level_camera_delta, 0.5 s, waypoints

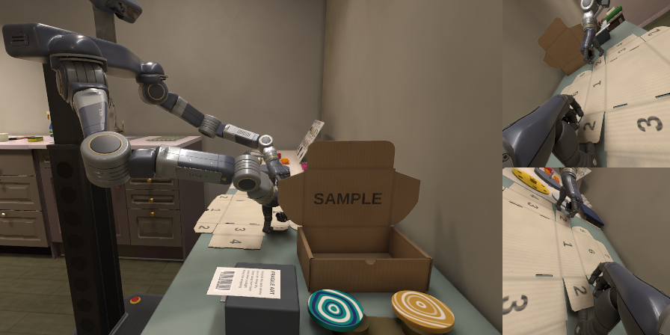R 74 339 753, 10 99 10, 67 -14 73, 31, tips 14 15 107, 16 78 108, 6 44 74, -10 40 66, -21 39 60. L 101 337 1068, 8 98 -20, -32 22 92, 31, tips 14 -14 108, 16 -78 107, 6 -44 75, -10 -40 66, -21 -40 59. Base. Camera 357, 0 21 98, 100 1 0

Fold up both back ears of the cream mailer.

R502466531506500496497t505503499i500500500m500500500l500500500 L495466470493500498497t503497498i499500500m499500500r500500500l500500500 B500500500
